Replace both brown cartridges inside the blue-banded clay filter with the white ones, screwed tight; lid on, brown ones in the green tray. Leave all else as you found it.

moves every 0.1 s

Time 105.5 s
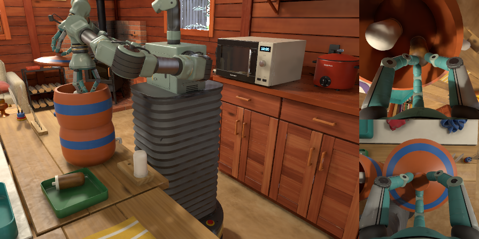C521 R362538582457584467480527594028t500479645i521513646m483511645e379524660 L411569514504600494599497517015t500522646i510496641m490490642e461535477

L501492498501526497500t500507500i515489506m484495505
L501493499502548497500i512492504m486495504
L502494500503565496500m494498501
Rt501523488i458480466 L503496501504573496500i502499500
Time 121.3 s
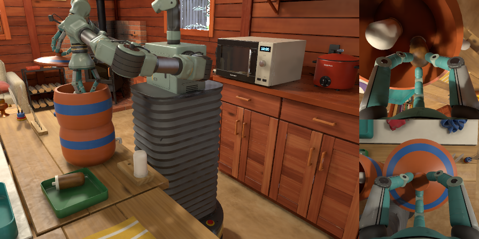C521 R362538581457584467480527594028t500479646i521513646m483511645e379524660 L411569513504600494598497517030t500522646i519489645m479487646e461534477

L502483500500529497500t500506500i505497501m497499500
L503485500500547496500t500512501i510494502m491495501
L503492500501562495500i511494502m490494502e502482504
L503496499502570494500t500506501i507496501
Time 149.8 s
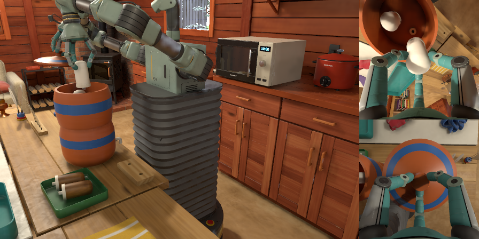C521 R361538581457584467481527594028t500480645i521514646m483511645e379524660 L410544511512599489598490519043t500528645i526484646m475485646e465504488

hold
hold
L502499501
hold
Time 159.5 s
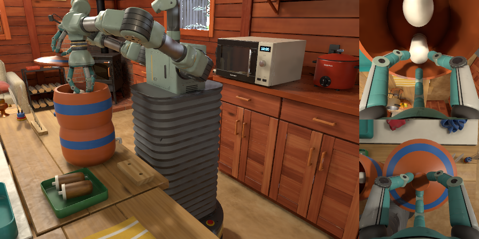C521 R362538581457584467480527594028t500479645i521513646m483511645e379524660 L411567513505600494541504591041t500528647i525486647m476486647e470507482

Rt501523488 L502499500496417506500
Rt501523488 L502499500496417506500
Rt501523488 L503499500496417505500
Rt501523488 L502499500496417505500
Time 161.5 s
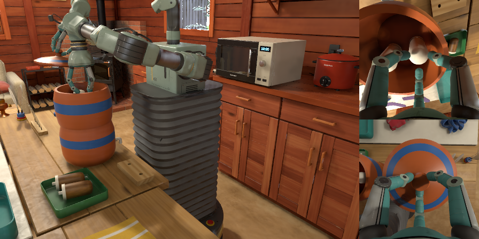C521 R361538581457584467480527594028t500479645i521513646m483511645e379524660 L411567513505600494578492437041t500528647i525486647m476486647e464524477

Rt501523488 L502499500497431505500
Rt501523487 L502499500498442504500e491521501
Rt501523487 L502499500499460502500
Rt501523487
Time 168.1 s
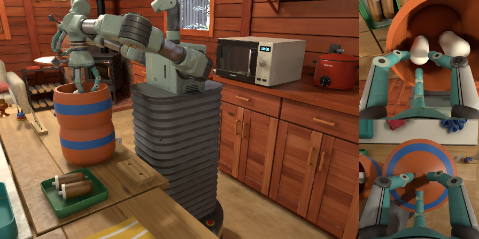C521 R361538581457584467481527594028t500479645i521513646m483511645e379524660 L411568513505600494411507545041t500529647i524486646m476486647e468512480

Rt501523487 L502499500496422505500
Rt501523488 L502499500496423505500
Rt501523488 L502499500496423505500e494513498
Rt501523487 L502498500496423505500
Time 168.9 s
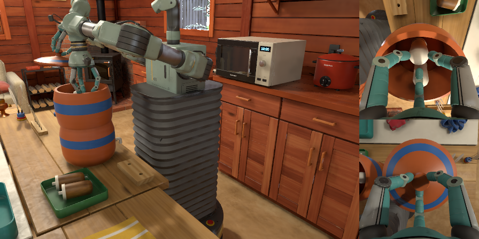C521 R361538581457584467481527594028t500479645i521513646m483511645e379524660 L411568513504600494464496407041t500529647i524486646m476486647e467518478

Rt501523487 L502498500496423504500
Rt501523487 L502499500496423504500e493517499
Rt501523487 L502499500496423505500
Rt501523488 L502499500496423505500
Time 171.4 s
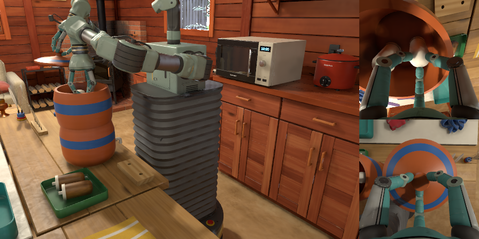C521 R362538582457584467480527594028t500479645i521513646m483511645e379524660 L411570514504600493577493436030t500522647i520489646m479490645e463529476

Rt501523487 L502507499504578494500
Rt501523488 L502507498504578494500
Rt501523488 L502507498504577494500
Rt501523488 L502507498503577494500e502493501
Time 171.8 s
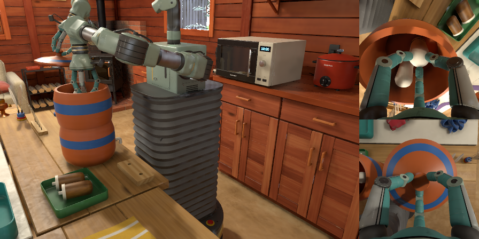C521 R362538582457584467480527594028t500479645i521513646m483511645e379524660 L411570514504600494504494400029t500522646i521489646m481489645e465524477

Rt501524487 L502507498503577494500
Rt501524487 L502507498503578494500
Rt501523488 L502508498503578494500
Rt501523488 L502508499503578494500
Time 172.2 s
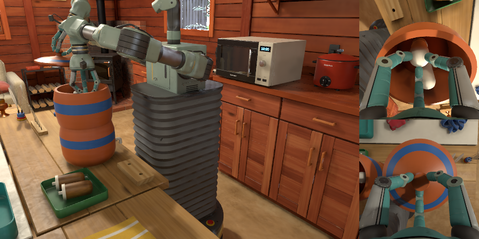C521 R362538581457584467480527594028t500479645i521513646m483511645e379524660 L411570514504600494430498429029t500521646i521488647m481488645e466520477

Rt501523488 L502508499503578494500
Rt501524487 L501508499503578494500
Rt501524487 L501508499503578494500
Rt501524488 L502508499503578494500
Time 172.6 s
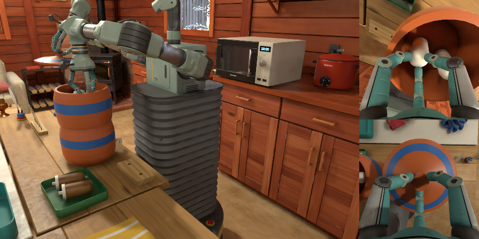C521 R362538581457584467480527594028t500479645i521513646m483511645e379524660 L411570513504600494400503494029t500520645i520487647m481487646e467516478

Rt501523488 L502508499503578494500
Rt501524487 L502508499503578494500e499498502
Rt501524487i458478465m540482466 L502508499503578494500e498500502
L502508499503578494500
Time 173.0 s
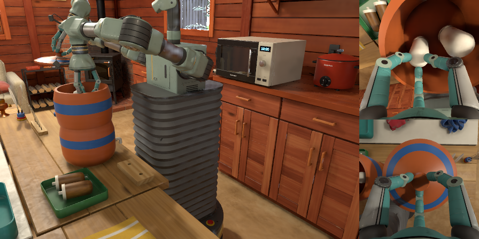C521 R362538582457584467480527594028t500479645i521513646m483511645e379524660 L411570514504600494428507569029t500519645i519486647m480487646e468513479

L502508498503578494500
Rt501524487i459479466 L502508498503578494500
L502508498503578494500
L502508498503578494500
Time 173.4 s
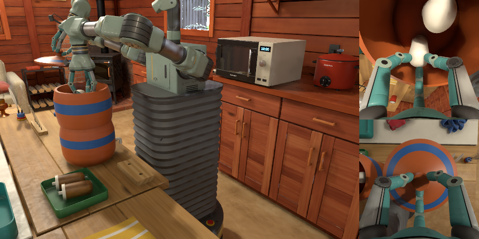C521 R362538582457584467480527594028t500479645i521513646m483511645e379524660 L411571514504600494513506599029t500520645i519486646m479488647e469511480

L502508499503578494500
L502508499503578494500
L502508499504578494500
L502508499503571495500
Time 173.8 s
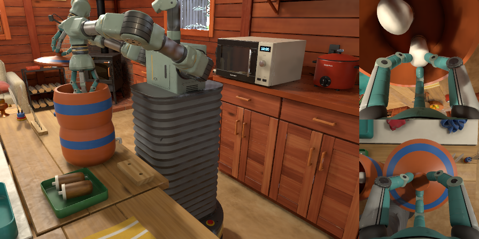C521 R362538581457584467480527594028t500479645i521513646m483511645e379524660 L411571513504600494576501565029t500521646i518486645m478490647e469509481

L502508499502550496500
Rt501524487i458479466m539481466 L502507499501528497500
Rt501524487
Rt501524487
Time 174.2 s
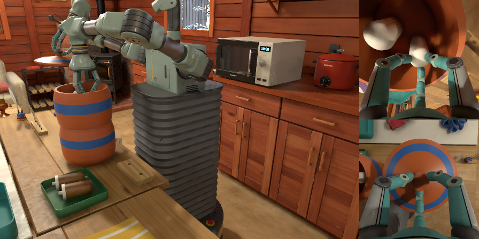C521 R362538582457584467480527594028t500479645i521513646m483511645e379524660 L411571514504600494598497518029t500521646i517485645m477492647e469508481

Rt501524487
Rt501524487
Rt501524487 L502503499500499500500t500496499i497506499m509501497
Rt501524487 L502491499499490500500t500501499i501503500m504499498
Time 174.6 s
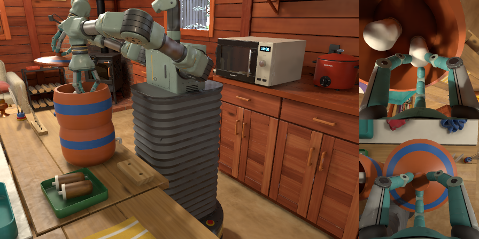C521 R362538582457584467481527594028t500479645i521513646m483511645e379524660 L411571514504600494598497518029t500521646i517485645m477492647e469508482

Rt501524487 L502481499499478501500t500508500i508499501m497495499
Rt501524487 L502479499498461502500t500512501i511497501m493492500
Rt501524487 L503482500497446503500i510497501
Rt501524487 L503491501496436503500e496502502
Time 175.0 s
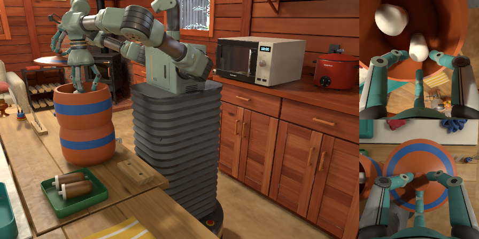C521 R361538581457584467480527594028t500479645i521513646m483511645e379524660 L411566513505600494587499549046t500531647i527484646m473485646e470505483

Rt501524487 L503496501495430503500t500502500
Rt501524487 L502499500495428503500
Rt501524487 L501499499494426504500
Rt501524487 L501499499494426504500
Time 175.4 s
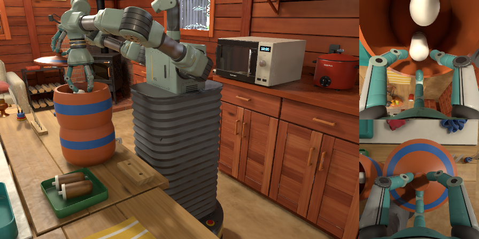C521 R361538581457584467481527594028t500479645i521513646m483511645e379524660 L411565513507600493529505595050t500533647i529484647m471484646e469506483

Rt501524487 L502498500494426504500
Rt501524487 L502499500494426505500
Rt501524487i458480466 L502499500493426505500
Rt501524487 L502499500493426505500
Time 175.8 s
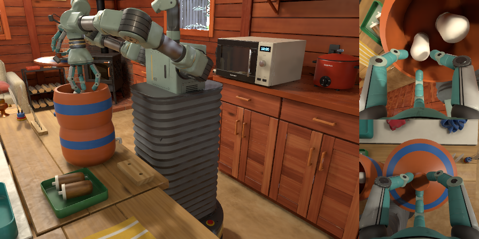C521 R362538581457584467480527594028t500479645i521513646m483511645e379524660 L411565513508599492443511582050t500533647i529483647m471484646e468507483

Rt501524487 L502499500493426504500e493509501
Rt501524487 L502499500492426505500
Rt501524487 L502499500492426504500
Rt501524487 L502499500491427505500
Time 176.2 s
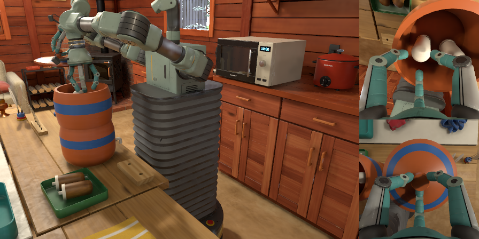C521 R361538581457584467481527594028t500479645i521513646m483511645e379524660 L411565513510599492404512525050t500533647i529484647m471484646e467509483

Rt501524487 L502499500491427505500
Rt501524487 L502499500491427505500
Rt501524487 L502499500491426505500
Rt501524487 L502499499491426506500e493511499
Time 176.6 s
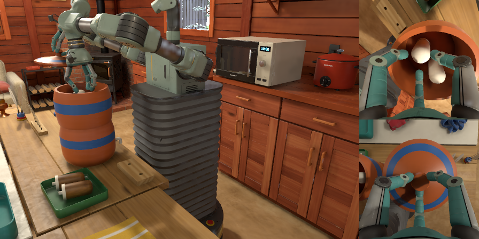C521 R361538581457584467481527594028t500479645i521513646m483511645e379524660 L411565513512599491414506449050t500533647i529484647m471484646e465511483

Rt501524487 L502499500490428506500
Rt501524487 L502499500490431506500
Rt501524487 L502501500491437505500
Rt501524487 L502508500493448504500
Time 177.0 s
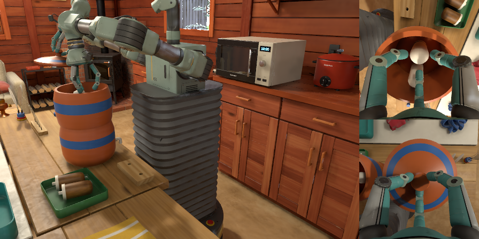C521 R361538581457584467480527594028t500479645i521513646m483511645e379524660 L411565513513599490480493402050t500533647i529483647m471484646e464514483

Rt501524487 L502516500495461503500
Rt501524487 L502522499497477502500
Rt501524487 L502522499498488501500
Rt501524487 L502515499
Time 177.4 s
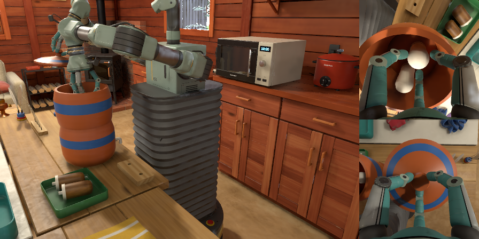C521 R361538581457584467481527594028t500479645i521513646m483511645e379524660 L411572513514599490507489401050t500533647i529484647m471484646e463519481

Rt501524487
Rt501524487
Rt501524487
Rt501524487 L502499500
Rt501524487
Rt501524487 Lt500495500i496502500m504502500
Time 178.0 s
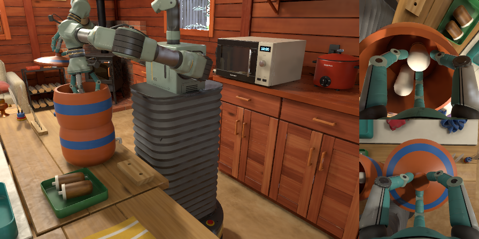C521 R361538581457584467480527594028t500479645i521513646m483511645e379524660 L411573513514598490508489401051t500533647i529484647m471484646e462521481

Rt501524487
Rt501524487 Lt500495500i496502500m500499500
Rt501524487 Lt500495500i499500500
Rt501524487 Lt500491497i488507496m512507496
Rt501524487 Lt500478490i472516485m528516486
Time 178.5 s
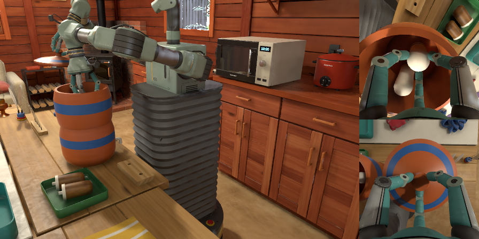C521 R361538581457584467481527594028t500479645i521513646m483511645e379524660 L411573513514598490508489401043t500527647i526485647m472484646e462520481

Rt501524487 Lt500468481i461523471m540523473
Rt501524487 Lt500468481i460523470m541523471
Rt501524487 L502500500500502500500i461522471m540523472
Rt501524487 L502501501500505500500t500469482
Rt501524487 L502503501500512500500
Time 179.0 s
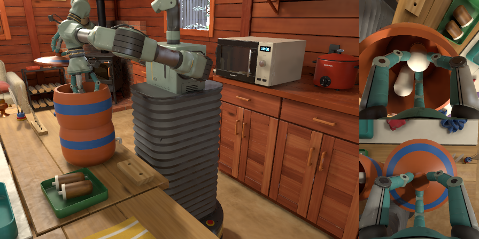C521 R362538581457584467480527594028t500479645i521513646m483511645e379524660 L411573513514598490506489401039t500525645i524486646m473485646e462520481

Rt501524487 L502504501500523500500
Rt501524487 L502504501500533500500
Rt501524487 L502504501500539500500i464524473m543519472e501500499
Rt501524487 L501504501500538500500
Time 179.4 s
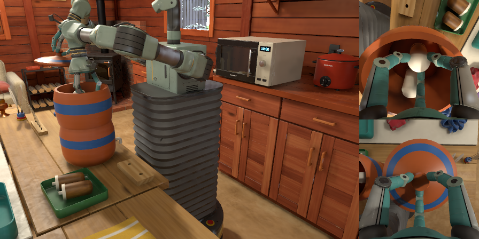C521 R362538581457584467480527594028t500479645i521513646m483511645e379524660 L411574513510598486479489403039t500526646i521484645m471489646e463519481

Rt501524487 L501504501500527500500i467526474m544516472
Rt501524487
Rt501524487 Li470530475m547512472
Rt501524487 L500504501i472532475m548510472
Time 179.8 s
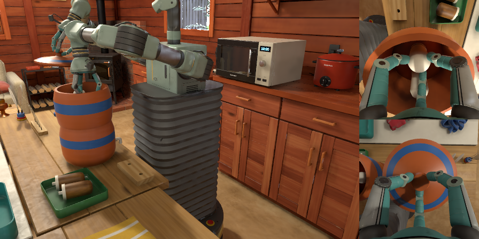C521 R362538581457584467480527594028t500479645i521513646m483511645e379524660 L411574513507598484460488409040t500525645i518481644m469492645e464519480

Rt501524487
Rt501524487 Li472534474m549509471
Rt501524487 Lt500479490i478524485m537508483
Rt501524487 Lt500495498i495506498m509502498
Rt501524487 Lt500501500i501500500m499500500
Rt501524487 Lt500502500i502499500m498498500
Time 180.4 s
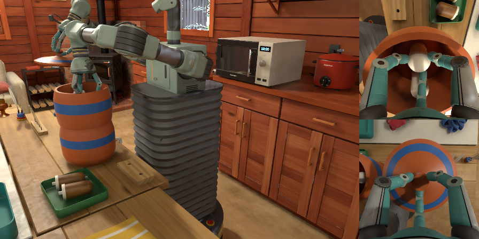C521 R362538581457584467480527594028t500479645i521513646m483511645e379524660 L411574513507598484459488410043t500527645i519480645m468493646e464519480

Rt501524487 Lt500502500i502499500m498498500
Rt501524487
R505497496t501524487 L502498500m500499500
R513497486501497500500t501524487 L502487500m501500500
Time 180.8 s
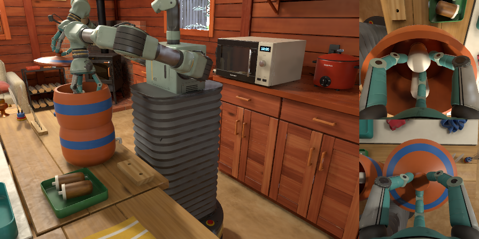C521 R362538581457584467481527594028t500479645i521513646m483511645e379524660 L411574513507598484457489410048t500530646i523478645m467490646e463519480

R522496472502494499500t501524487 L502472500i498501500
R532496458503491498500t501524487 L502453499t500498499m501501500
R539496447503490498500t501524487 L504441494501501502500t500501500i502502501m502498500
R544497441504488498500t501524487 L509435480503501507500t500503501i505503502m503495501
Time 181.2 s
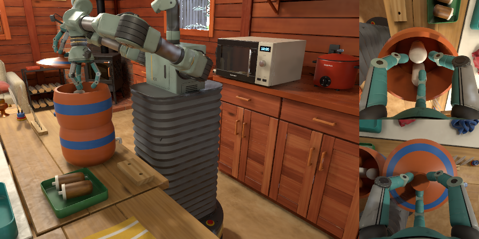C521 R369538571461586466474525593028t500479645i521513646m483511645e377521650 L411563513507598484457489410046t500529645i522480645m468490646e466511483

R547497438504487497500t501524486 L516440463506501514500i506503501m503494501
R548497436504487497500t501524486 L523453443509501521500t500503501i505502501
R548497435503487497500t501524487e502491429 L528468429511502526500m501497500
R548498435503487497500t501524487 L530478420511502529500
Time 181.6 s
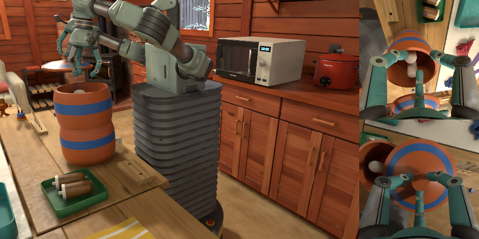C521 R385538548469588465460522589028t500479645i521513646m483511645e377515629 L416547496485599494458488410050t500533647i528483646m471484647e483507472

R547498436502486497500t501524487 L530483419511502529500
R545498439502487498500t501524487 L529485422511501529500i501500500
R542500444501487498500t501524487 L527486428510501527500
R536507452501489498500t501524487 L524488437509501524500
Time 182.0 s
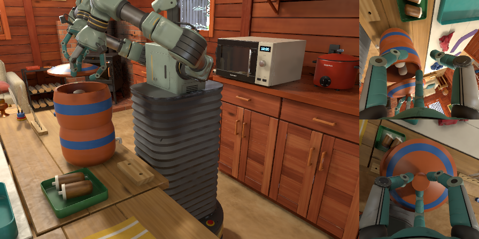C521 R399538528477590464449520583028t500479645i521513646m483511645e380513608 L424542471455589506461486409051t500533647i529483647m471483646e509520456

R529516463501491498500t501524487 L520490449507501519500
R518523477t501524487e501521471 L512493468504501512500
R510525489t501524487e497523483
R504517498t501524487 L501497497
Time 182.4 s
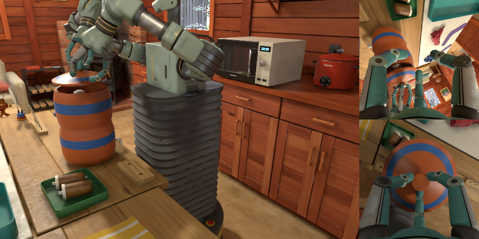C521 R405546520480591463444520580028t500479645i521513646m483511645e382518597 L428540460444582511462486409051t500533647i529483647m471483646e521528452

Rt501524487
R501500502t501524487
Rt501524487
Rt501524487
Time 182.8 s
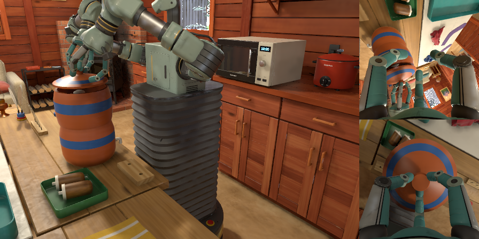C521 R405547520480591463444521580028t500479645i521513646m483511645e382520597 L428540460444582511462486409051t500533647i529483647m471483646e521528452

Rt501524487
Rt501524487
Rt501524487
R499498504t501524487 L500498504
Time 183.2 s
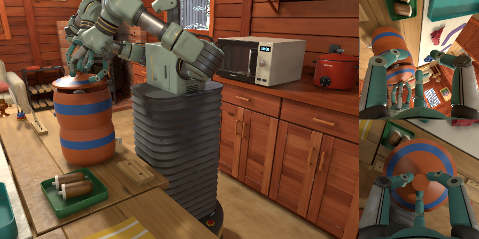C521 R405547520480591463444521580028t500479645i521513646m483511645e381520597 L428540460444582511462486409051t500533647i529483647m471483646e521528452

R498498505t501524487 L499498505
Rt501524487 L499498505
Rt501524487
Rt501524487
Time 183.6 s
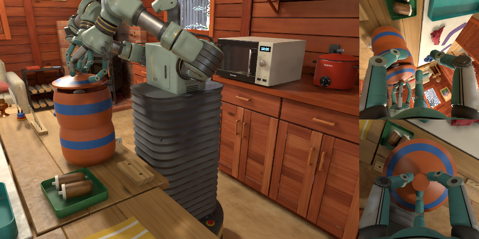C521 R404548521480591463444521580028t500479645i521513646m483511645e381520597 L427540461444582511462486409051t500533647i529483647m471483646e520528452

Rt501524487
Rt501524487
Rt501524487
Rt501524487 L500498502
R501501502t501524487
R502507502t501524487
R502512502t501524487
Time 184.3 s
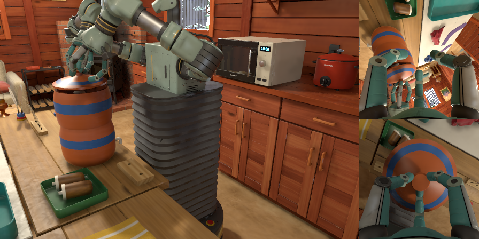C521 R405549521480591463444521580028t500479645i521513646m483511645e381521597 L427540461444582511462486409051t500533647i529483647m471483646e520528452

R502513502t501524487
R501509502t501524487
Rt501524487
R501500502t501524487
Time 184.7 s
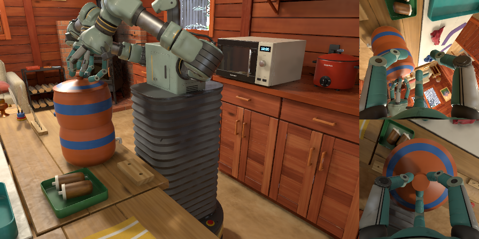C521 R405553521480591463444521580028t500479645i521513646m483511645e380523597 L427540461444582511462486409051t500533647i529483647m471483646e520528452

Rt501524487i459480467
Rt501524487
R501498502501500500500t501524487
Rt501524487
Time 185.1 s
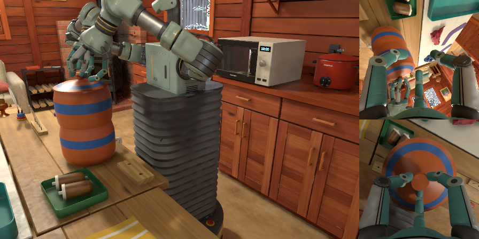C521 R405553520480591463444520580028t500479645i520513646m483511645e380523597 L427540461444582511462486409051t500533647i529483647m471483646e520528452

Rt501525487i457479464m539482467
Rt501524487i459479467
Rt501524486m539481466
R500499501t501517492i470486482m528486481 Lt500506500i505497500m495497500
R500498501t500504499i492496497m508496497 Lt500515500i513493500m488493500
Rt500499500i501500500m499500500 Lt500518500i516491500m484491500
